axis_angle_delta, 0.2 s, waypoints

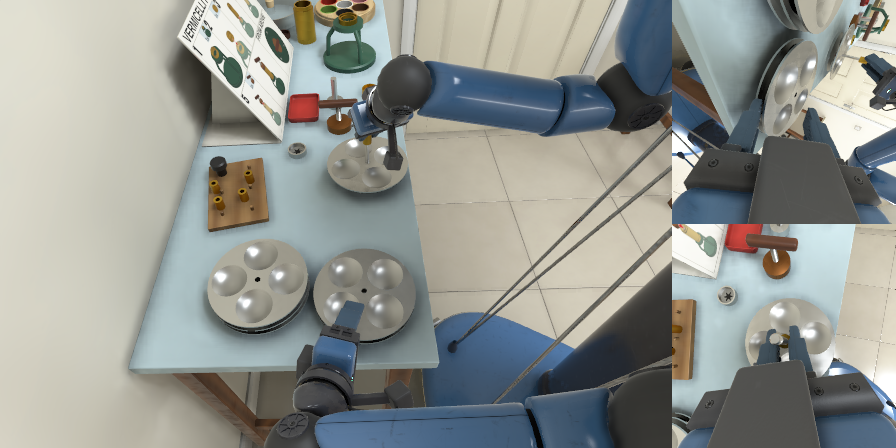R 389 -344 936, 21 -56 -80, -94 -35 0, 16. L 429 28 872, -22 -82 -53, -14 -51 85, 55. Base. Camera 414 275 1442, 5 -61 -79, -100 0 -6

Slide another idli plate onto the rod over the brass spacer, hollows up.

right position: -0.1 0.1 -3.3; rotation: -0.73 -0.44 -0.52 0.4; gripper: 0.0
left position: -0.2 -0.4 0.2; rotation: -0.96 0.29 0.00 2.0
base: 0.0 0.0 0.0
